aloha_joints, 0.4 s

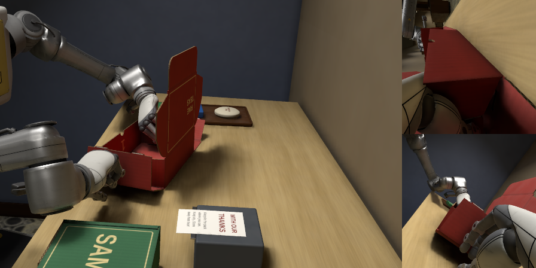R joints 43 57 -27 85 134 -74 -69, 626 -230 36, -2 58 -82, -1 82 58, 15, tips 16 34 134, 25 67 136, 7 65 135, -11 43 72. L joints 39 48 -49 125 29 -49 -27, 651 99 25, 80 1 -60, -2 100 0, 0, tips 17 -41 134, 26 -55 135, 7 -53 134, -11 -46 60. Torso joints 548. Base. Camera 1029 -963 473, -25 90 -35, 96 29 6
[0.679, 0.841, -0.855, 2.176, 0.500, -0.856, -0.470, 0.00, 0.017, -0.041, 0.134, 0.026, -0.055, 0.135, 0.007, -0.053, 0.134, -0.011, -0.046, 0.060, 0.745, 0.988, -0.478, 1.488, 2.335, -1.286, -1.208, 0.15, 0.016, 0.034, 0.134, 0.025, 0.067, 0.136, 0.007, 0.065, 0.135, -0.011, 0.043, 0.072, 0.548, 0.000, 0.000, 0.000]

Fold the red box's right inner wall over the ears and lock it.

[0.669, 0.837, -0.861, 2.166, 0.493, -0.841, -0.480, 0.00, 0.019, -0.082, 0.112, 0.020, -0.036, 0.126, 0.005, -0.035, 0.123, -0.011, -0.046, 0.060, 0.797, 0.973, -0.492, 1.599, 2.306, -1.188, -1.083, 0.24, 0.016, 0.031, 0.134, 0.026, 0.072, 0.136, 0.007, 0.074, 0.136, -0.011, 0.043, 0.072, 0.548, 0.000, 0.000, 0.000]
